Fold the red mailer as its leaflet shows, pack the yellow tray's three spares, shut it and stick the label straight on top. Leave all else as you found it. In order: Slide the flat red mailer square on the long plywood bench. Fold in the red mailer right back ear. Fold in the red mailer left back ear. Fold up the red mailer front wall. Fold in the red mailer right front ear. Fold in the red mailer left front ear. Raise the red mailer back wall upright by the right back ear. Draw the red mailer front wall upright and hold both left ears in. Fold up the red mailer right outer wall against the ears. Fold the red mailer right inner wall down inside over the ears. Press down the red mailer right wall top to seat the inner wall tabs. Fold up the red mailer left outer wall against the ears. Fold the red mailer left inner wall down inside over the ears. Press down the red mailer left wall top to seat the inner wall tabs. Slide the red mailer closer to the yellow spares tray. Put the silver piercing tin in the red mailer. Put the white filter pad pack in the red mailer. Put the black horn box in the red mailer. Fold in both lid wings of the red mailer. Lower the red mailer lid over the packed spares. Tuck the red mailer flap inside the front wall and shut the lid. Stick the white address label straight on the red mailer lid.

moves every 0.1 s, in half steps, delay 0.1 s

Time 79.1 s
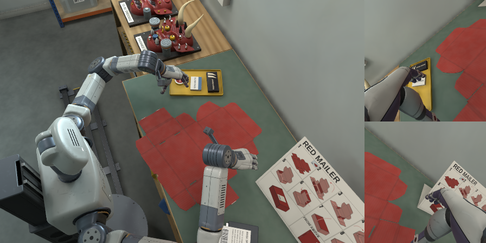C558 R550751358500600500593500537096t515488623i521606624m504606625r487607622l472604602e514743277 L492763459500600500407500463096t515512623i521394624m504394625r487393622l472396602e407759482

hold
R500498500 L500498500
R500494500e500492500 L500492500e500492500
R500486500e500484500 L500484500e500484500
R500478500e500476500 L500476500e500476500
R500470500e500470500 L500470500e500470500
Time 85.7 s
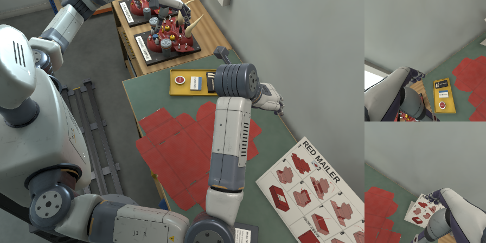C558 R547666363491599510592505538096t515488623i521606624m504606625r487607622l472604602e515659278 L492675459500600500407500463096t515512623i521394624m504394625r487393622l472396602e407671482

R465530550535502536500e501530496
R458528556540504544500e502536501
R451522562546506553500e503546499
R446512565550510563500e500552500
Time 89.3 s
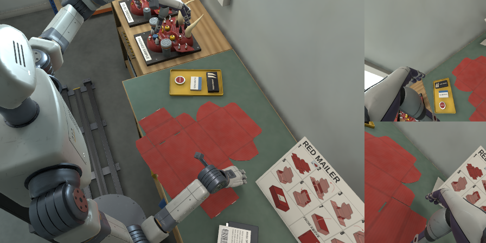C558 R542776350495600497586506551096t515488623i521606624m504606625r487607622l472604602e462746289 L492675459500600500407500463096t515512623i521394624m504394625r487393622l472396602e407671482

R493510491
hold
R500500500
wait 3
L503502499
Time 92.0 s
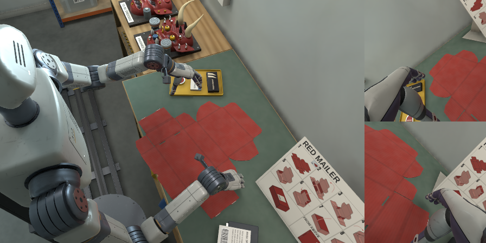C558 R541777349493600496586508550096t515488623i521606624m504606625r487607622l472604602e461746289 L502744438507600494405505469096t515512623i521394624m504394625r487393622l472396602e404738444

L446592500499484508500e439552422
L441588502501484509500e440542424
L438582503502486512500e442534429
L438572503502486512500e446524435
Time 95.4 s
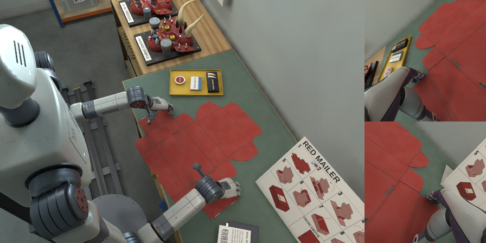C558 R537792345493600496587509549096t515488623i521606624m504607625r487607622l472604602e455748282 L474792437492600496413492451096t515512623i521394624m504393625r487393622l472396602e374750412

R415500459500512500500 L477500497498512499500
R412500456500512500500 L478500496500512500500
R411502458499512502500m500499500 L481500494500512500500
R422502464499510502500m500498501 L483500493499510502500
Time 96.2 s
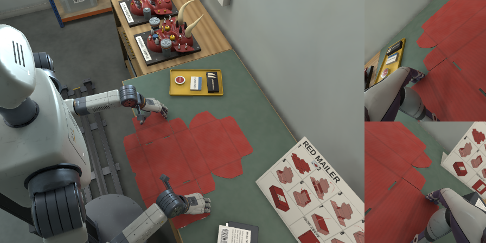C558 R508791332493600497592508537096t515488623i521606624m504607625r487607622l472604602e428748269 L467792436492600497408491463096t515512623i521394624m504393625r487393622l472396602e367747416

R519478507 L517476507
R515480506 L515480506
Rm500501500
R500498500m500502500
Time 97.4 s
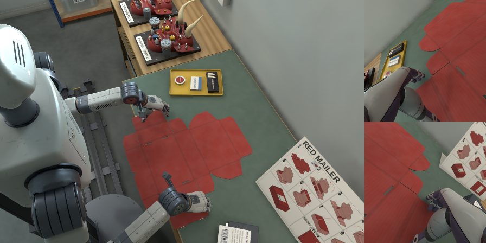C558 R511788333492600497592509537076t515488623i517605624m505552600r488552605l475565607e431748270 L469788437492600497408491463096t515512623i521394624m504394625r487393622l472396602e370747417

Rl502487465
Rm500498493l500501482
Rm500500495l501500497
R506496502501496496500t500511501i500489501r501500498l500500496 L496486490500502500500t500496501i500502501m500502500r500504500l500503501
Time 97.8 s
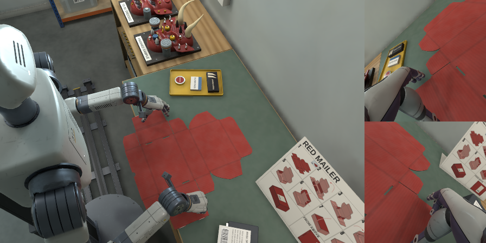C558 R511788333492600497592509537072t515488623i515606624m506543576r490540567l478539562e431748270 L469788437492600497408491463096t515512623i521394624m504394625r487393622l472396602e370747417

R514486503506490491500i500489502 L489464470500504500500t500481504i500510503m500506501
R522478504510484487500t500514501i500487501r500500499 L483456452501514498500t500492502i500505501m500505500
R525474503510482485500t500512500i500487500 L482472443501526496500t500503499i500501500m500501500
R525474503510482485500t500513500 L484492444503536497500
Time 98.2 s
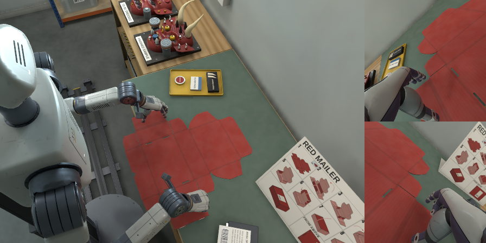C558 R514785334499600501589501545051t515501624i515592626m506544574r490540566l478539559e433747266 L467782430493600498405492469086t515501626i521401626m504399625r488397622l472399603e366746417

R524476505510482485500t500513500i500489500 L485502446501538496500m500499500
R524478505510482485500t500506500i500495500 L486506449501538496500i500499500
R525478503510482485500t501518498i501481498m500500498r500500498l501501498 L486506449501538496500
R525478503510482485500t500502500i500497500m501500500r500500501l501500500 L489506448501540496500
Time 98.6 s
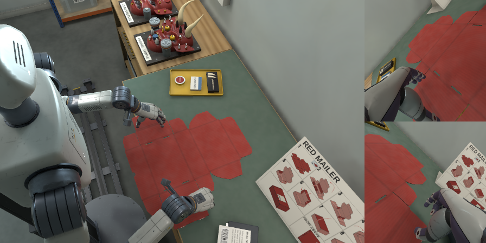C558 R520780335509599508582488556032t515515624i516579625m506544574r490540566l478539559e437744260 L464783419495600501400495496096t515509624i521398625m504398625r488397622l472399603e360743421

R522482504511482483500t500504499i500494499r500500501 L487506447501540496500
R519486507512484486500t499494501i499506501m500500501r500500501 L486506449501538496500
R518490509514484486500 L486506449501538496500
R517494511515484484500 L486506449501540496500
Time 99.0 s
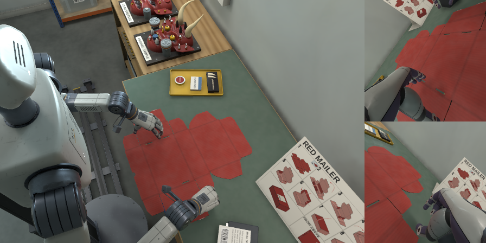C558 R524776336518597518573475564025t515518624i515574625m506544574r490540566l479539559e441741254 L461784408498600504403497524096t515509624i521398625m504398625r488397622l472399603e358741427

R514500512515484484500t500499500 L486506449501540496500
R512502513517486485500 L486506449501538496500
R512502513519486486500 L486506449501538496500
R512504513518486488500 L486506449501538496500
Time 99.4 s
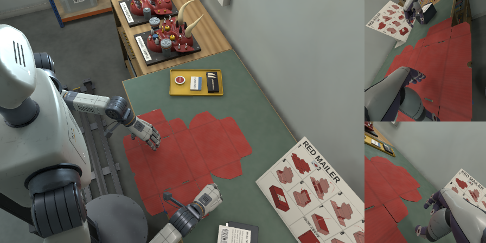C558 R528776340526592531562460567028t515517625i515576626m506544574r490540566l479539559e445737248 L458785397502600506413499550096t515509624i521398625m504398625r488397622l472399603e359739433

R512506513516486487500 L486506449501540496500
R511506515517486485500 L486506449501540496500e521502513
R510506517519486486500 L486506449501538498500
R511508515518488488500 L486508449501538496500
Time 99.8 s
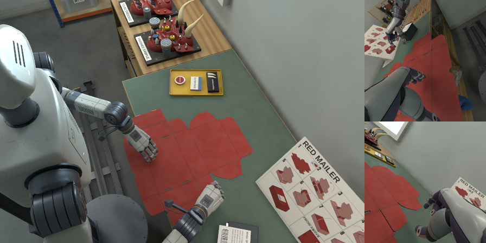C558 R530777343531584544550446568028t515517625i515576626m506544574r490540566l479539559e457729242 L456786387507600506431500572096t515509624i521398625m504398625r488397622l472399603e363739436

R513512512518488488500 L487510452501538496500
R511516511518486488500 L489518459501532498500
R509518510518486488500 L493530469501524498500
R504528512517486490500 L496540483501512498500
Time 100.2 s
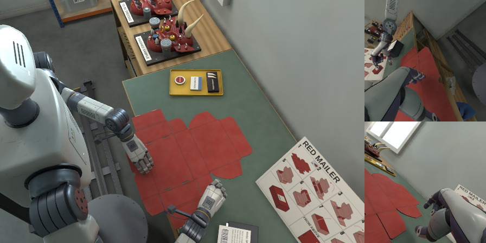C558 R533779346534575557539434564028t515517625i515576626m506544574r490540566l479539559e474719242 L453789377510599505451500587096t515509624i521398625m504398625r488397622l472399603e368740437

R497542512517484490500 L499542493500504500500
R491540516512486492500 L498532499
R486526529
R485512537
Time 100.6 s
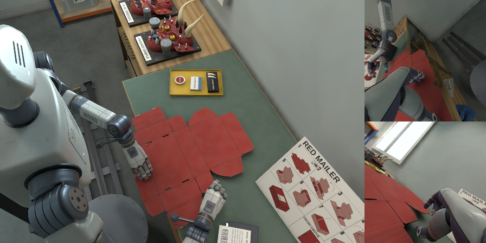C558 R532786349532567567528425560028t515517625i515576626m506544574r490540566l479539559e478722249 L453796376511599505454501589096t515509624i521398625m504398625r488397622l472399603e368740436

R484506539 L500502500
R486504529 L500496500
R492502514 L500488500
L504472501
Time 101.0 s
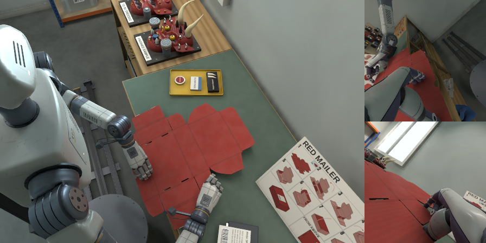C558 R529787356532567567528426560028t515517625i515577626m506544574r490540566l479539559e477725252 L453796376511599505454501589096t515509624i521398625m504398625r488397622l472399603e368740437

L507458503
L520458508
L541470516
L567484527e555508503
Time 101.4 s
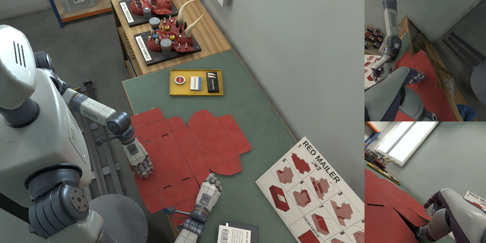C558 R529787356532567567528425560029t515516625i515577626m506544574r490540566l479539559e477725252 L455788377511599505454500589096t515509624i521398625m504398625r488397622l472399603e373740438

L589494536e570510502
R502500501502500501500t501501500 L596498539e578508503
L592498539e576504505
R500500500 L573504532
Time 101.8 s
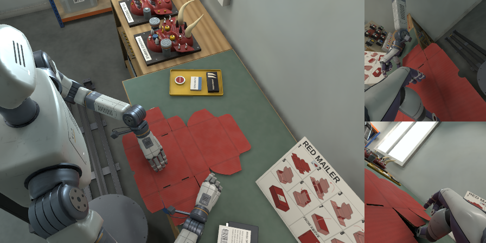C558 R529787356532566568529425560029t515516625i515577626m506544574r490540566l479539559e477725252 L473787384510599505454500589096t515509624i521398625m504398625r488397622l472399603e388742439

L548516519
L524532510
L507542503
L499538502
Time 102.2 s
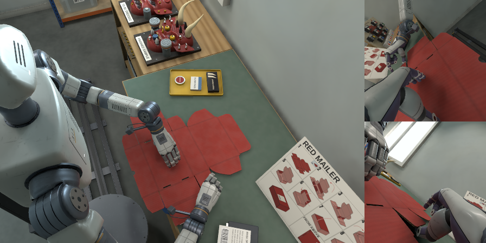C558 R529787356532566568529425560028t515517625i515577626m506544574r490540566l479539559e477725252 L482791388510599505454500589096t515509624i521398625m504398625r488397622l472399603e393742438

L497522501
L497516503
Rt500501499 Lt501499501m500499501
hold
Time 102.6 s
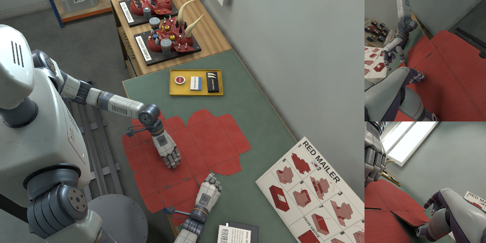C558 R529787356532566568529425560028t515517625i515577626m506544574r490540566l479539559e477725252 L482793388512599504454502589096t515510623i521398625m504399625r488397622l472399603e393742438

Li500499500m500498501
hold
R504500501t500501500 Lt501498501m500498501
Lm500498501
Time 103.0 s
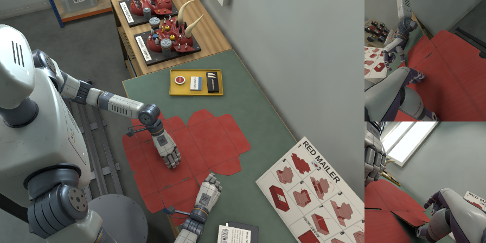C558 R529787356532566568529425560028t515517624i515577626m506544574r490540566l479539559e477725253 L482793388512599504454502589096t515509624i521398625m504398625r488397622l472399603e393742438

hold
Rt500502501
hold
Lm500497500
R502498505498498499500
R499480523496492500500
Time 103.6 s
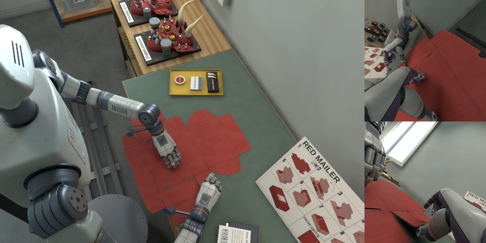C558 R529787356532566568528425560028t515517625i515577626m506544574r490540566l479539559e477725253 L482793388512599504454502589096t515509624i521398625m504398625r488397622l472399603e393742438

R493460545492484503500 Lm500497501
R487452559489476506500
R484458562484472507500 Li501499499
R482470560481472505500
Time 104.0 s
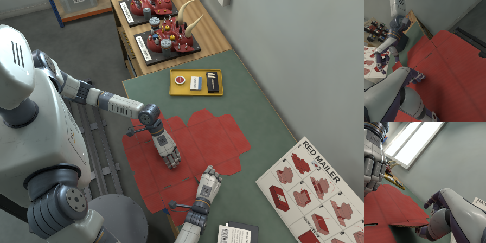C558 R527780365522571567522430567028t514517625i515577626m506544574r490540566l479539559e486719255 L482793388512599504454502589096t515508624i521398625m504398625r488397622l472399603e393742438

R479482556479474504500t501502499 Lt502499500
R478494556479474504500
R477504558479474504500
R479518556477476504500t501501500
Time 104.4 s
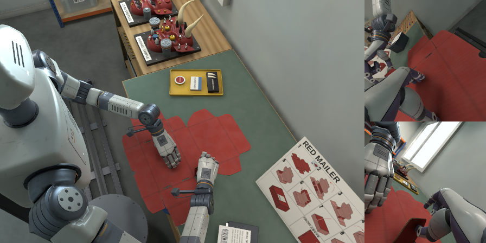C558 R522777377508581559510441580028t515517624i515577626m506544574r490540566l479539559e499709265 L483793388512599504454502589095t515509624i521399626m504398625r488397622l472399603e393742438

R479530556475476503500 Lt502498500i500497498m501497500
R480542550476478501500 Lt502497500i500496498
R483546543478482500500 Li501495497
R490534526485488500500 Lt502495501i501494497
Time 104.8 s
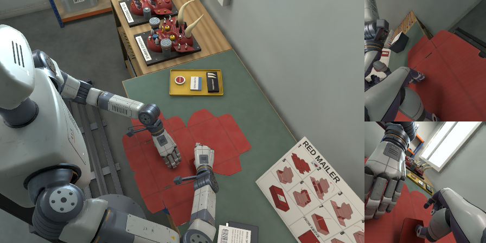C558 R517784387499589545497455589027t515518624i515577626m506544574r490540566l479539559e509702283 L483793388512599505454502589096t515509623i521399626m504397625r488397622l472399603e393742438

R498510510t501500500 Li501494497
R503476497 Li500494497
R505450487t501494500i500505499 L498514499t501499500i500491496m500496501r500497500l500497499
R497446469508496501500t501480500i500517500 L498504499i500491496m500495501
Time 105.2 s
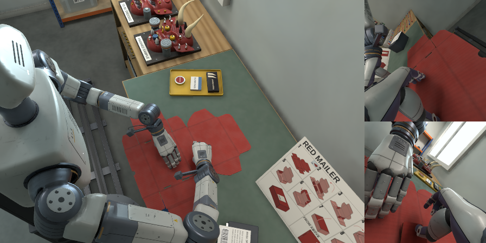C558 R516783388497591541493459591028t516518624i515577626m506544574r490540566l479539559e511696284 L483793388512599505453501589096t515508623i521396625m504396625r488397622l472398603e393742438

R488460450514490502500t500473499i500521500 L497494501i500493497
R476474447511486500500t499480499i500517500 L498482499t501500500i500501500
R468484457502486501500i500510499 L499470502t499493502i500507502m500505500r500506500l500504502
R451494467490486498500 L495460524498500499500t499483501i500513501m500514499r500512500l500509504
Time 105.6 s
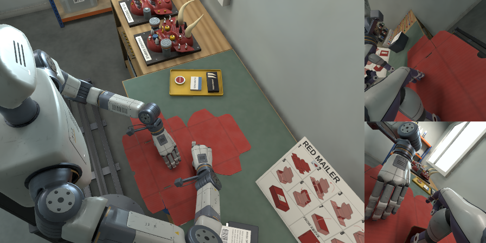C558 R512775380494589546487454588065t515492624i515600626m506544574r490540566l479539559e510692274 L482791388511599505454501589096t516507623i521395624m504392626r487394622l472396602e393742439

R438502473482486497500t500500501 L491454548494498498500t499485500i500510500r500512500
R425508476478488496500 L493460566487494495500i500508499m500511500r500512500
R419514481477490493500 L496472569480490492500t500490500i500510500m500512500r500512500l501511503
R416518484478492489500 L499482566477488488500t500495500i500512500m500512500r500512500l501514503e454482524
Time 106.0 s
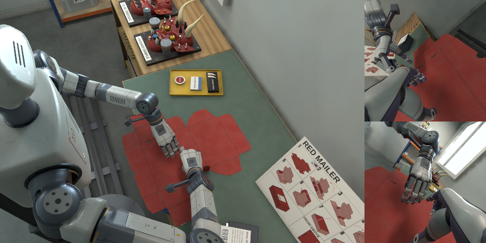C558 R499776373493594534478465591067t515491624i515602625m506544574r490540566l479539559e512686274 L481782398514599499451507587067t515491624i521409625m504407625r488410622l472405606e387737447

R415520487481494488500 L501486563477486488500t500495500i500511500m500512500r500510500
R416522490483496489500 L503488562477486488500t500497500i500504500m500505500r500505500l500507501
R417522492483496489500 L504488560476486490500i500504500m500505500r500503500
R414524494483496489500e488546513 L503490562474486490500t500493499i500505499m500502499
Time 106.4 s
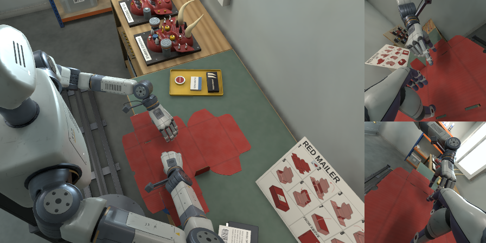C558 R482780370500598521473480594067t515491624i515602625m506544574r490540566l479539559e511691275 L482779410522596484445526579049t515484624i521420626m504420625r488421622l473419609e379734450

R414522494484496487500 L503490562475486488500t502476495i500514498m500507499l500501500
R417522492484496487500 L503490562477486488500t500492499i500505499m500503499
R426522492485496490500 L503490557477486488500t499508502i500496501m500500501
R442526494488498493500 L507494557477486487500t499515503
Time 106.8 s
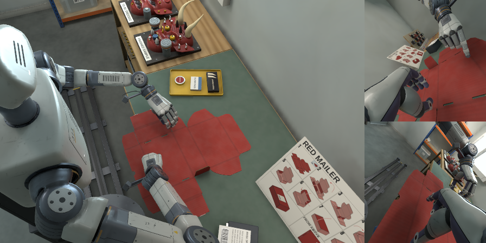C558 R465785368508599509469494595067t515491624i515602625m506544574r490540566l479539559e508702280 L483776423532590470440544567028t516470622i521430624m504425624r488422622l473421609e375734449

R463530496493498495500 L510498556478484485500
R480532496 L514504551481484484500t500503500i500499500
R490534498498500499500 L517510548483482483500
R498534499498500499500 L519512544484482481500
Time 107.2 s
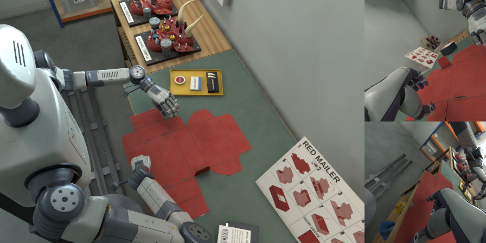C558 R458791367511599505468499595067t515491624i515602625m506544574r490540566l479539559e505708282 L485776434546580461439560552045t515483625i521423626m504423626r488422622l473421609e375738444

R500532500 L521514545484484481500
R500520500 L519522540486488481500
R502510501 L518530531488494482500
L512542518487504484500
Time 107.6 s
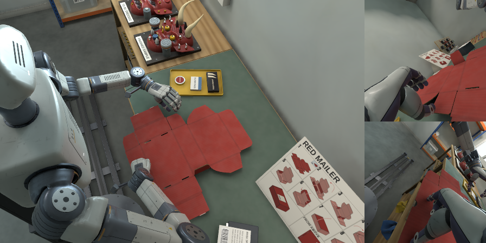C558 R458796367511599504468500595067t515491624i515602625m506544574r490540566l479539559e504711282 L490779442560568459444573539044t515483625i521423626m504423626r488422622l473421609e382742437

L507546503489512485500
L510534485493510491500
Rt500501500 L515518467
Ri501499500 L516508459
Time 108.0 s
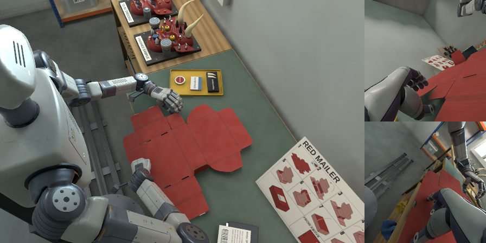C558 R458796367511599504467499595067t515491624i515602625m506544574r490540566l479539559e504711282 L492786441563560451453580536045t515483625i521423626m504423626r488422622l473421609e392744435

R501500498 L516506461
R501490498 L510504476
R502478501
R506462502i500504499e517470505
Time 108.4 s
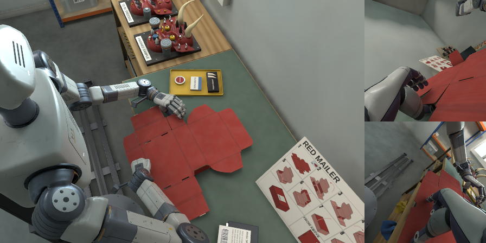C558 R458795367511599504468499595064t515492624i516598626m506544574r490540566l479539559e504710282 L495787435563560451453580537045t515483625i521423626m504423626r488422622l473421609e393745432

R514456508t500499500i500505498
R536466517
R562480529
R586490539
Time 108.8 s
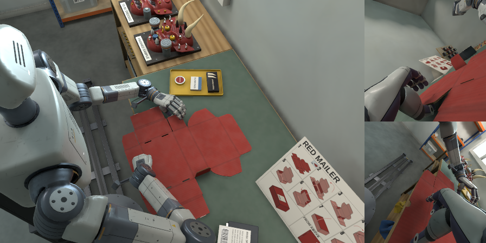C558 R463788369512599504468500595065t515491624i516599626m506544574r490540566l479539559e509701285 L495787435563560451453580537045t515483625i521423626m504423626r488422622l473421609e393745432

R601496545
R601498545i499504499
R591500541e519438559
R566510529 L500500500t500500499
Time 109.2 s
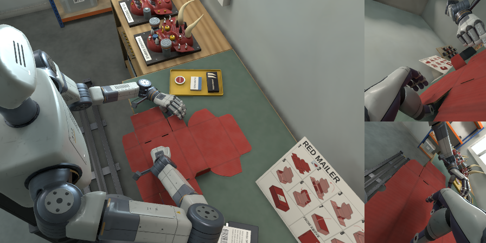C558 R483787378511599504468500595065t515491624i515600626m506544574r490540566l479539559e514688295 L495787435563560451452580537045t515483625i521423626m504423626r488422622l473421609e393745432

R540522518
R517538507
R506544502 Lt500499500
R501534498
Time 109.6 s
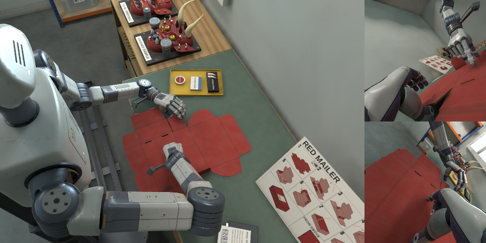C558 R490792382511599504468500595066t515491624i515602625m506544574r490540566l479539559e513690300 L495787435563560451453580537046t515484624i521423626m504423626r488422622l473421609e393745432

hold
Rt500504501i501498501
Rt501511503i501490503m500500498r500501498l500501499
Rt501515503i501486503m500500497r500500497l501500497
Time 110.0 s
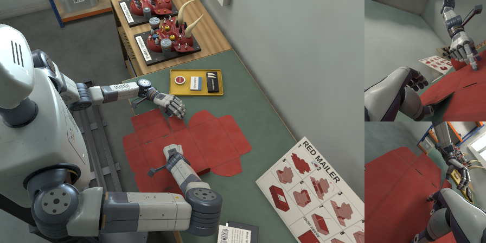C558 R490793382511599504468499595068t514489623i514602625m506544574r490540566l479539559e513690300 L495787435563560451453580537045t515484624i521423626m504423626r488422622l473421609e393745432

Rt501511503i501490503m500500497r500500497l501500497 Lt501498501
Rt501509502i501492502m500500497r500500497l501500497
R501514496t501506502i501495502m500500497r500500497
Rt501505501i501497501m500500497r500500497l500500498 L504502501t501498500
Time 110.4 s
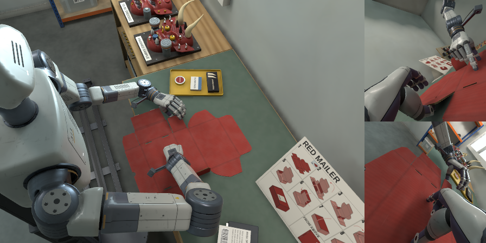C558 R490793382511599505467499595066t514491624i514600625m506544570r490540562l479539556e513690300 L495787435563560451453580537045t515483625i521423626m504423626r488422622l473421609e393745432

Rt501504501i501498501m500500497r500501498l500501499
Rt501503501i501499500m500500499
Ri501500500m500500501r500501501l500500501
Rt501503501m500500503r500500502l500500502
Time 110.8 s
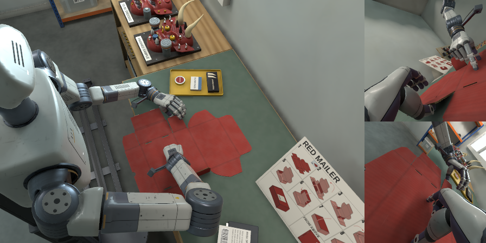C558 R490793382511599505468499595067t514490624i514599625m506544567r490541560l479540554e513690300 L495787435563560451453580537045t515483625i521423626m504423626r488422622l473421609e393745433

Rt501503501i501501500m500500503r500500503 L506488491501502503500
Rt501507502i501497501l500500502 L511466478506506507500t500499499e479496515
Rt501511503i501492502m500500499r500500499l501500500 L518452466511508511500
Rt501513503i501489502m500500497r500500497l500500498 L522454455512510513500
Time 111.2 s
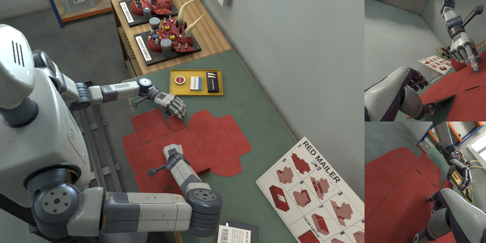C558 R490793382511599505468499595067t514490624i514600625m506544570r490541563l479540557e513690300 L496783432560563451451577540045t515484624i521423626m504423626r488422622l473421609e390744435

Rt501510502i501492502 L524466451513508516500
Rt501507502i501495502m500500497r500500497l500501498 L527478448514508519500
Rt501505501i501497501r500501498l500501498 L528490447516506519500
Rt501504501i501498501m500500499l500500499 L530500447517506517500
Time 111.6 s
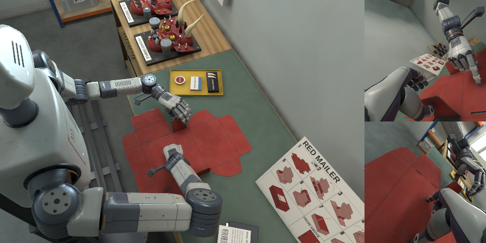C558 R490793382512599505468499595065t514491624i514599626m506544567r490541559l478540554e513690300 L500777422549575455445567551045t515484624i521423626m504423626r488422622l473421609e390742438

Rt501503501i501499500m500500501r500500501l501500501 L530512447519508518500t501498500
Rt501503501i501500500m500500503r500500502l501499502 L530522447519508518500
Rt501502501m500500503r500500503l501499502 L526536450519506518500
Rm500500503r499500503l500499502 L524546456519502518500
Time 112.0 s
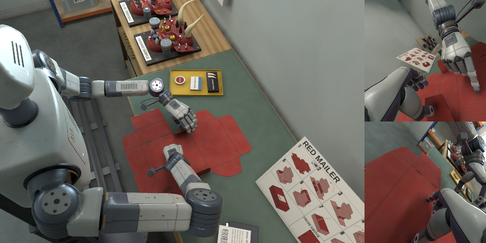C558 R490793382511599505468499595066t514491624i514600625m506544568r491541560l479540555e513690300 L505780411536586463440551562045t515483624i521423626m504423626r488422622l473421609e397741440

Ri501500500m500500502l500500502 L517542468516500515500
Rm500500502r500499502l500500502 L510524485
Rm500500502 L503494499t500499501
L500460506e495488524
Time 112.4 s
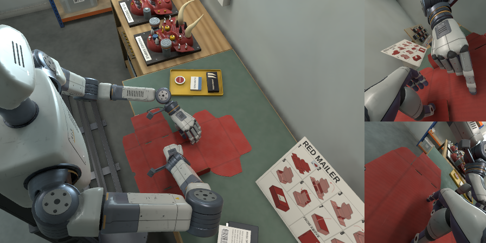C558 R490793382511599505468499595066t514491624i514601625m506544571r490541563l479540557e513690300 L508787406528591471437541566044t516482624i521423626m504423626r488422622l473421609e401741439

Rr500500501 L480444518495504496500
Rm500500501l500500501 L446446532485512490500t500501500
L416460537478518485500
L400474535479520483500
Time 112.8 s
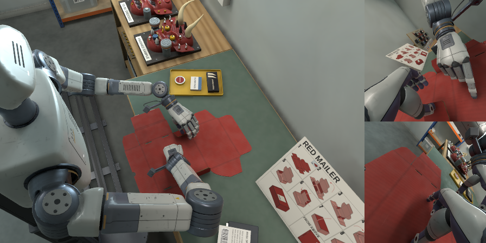C558 R490793382511599505468499595066t514491624i514601625m506544572r490540564l479539558e513690300 L501776410531588464442548566044t515482625i521423626m504423626r488422622l473421609e392738445

L396486523481518484500
L399496509480516485500
Ri501500500 L402502493481514488500
L399508477480510490500
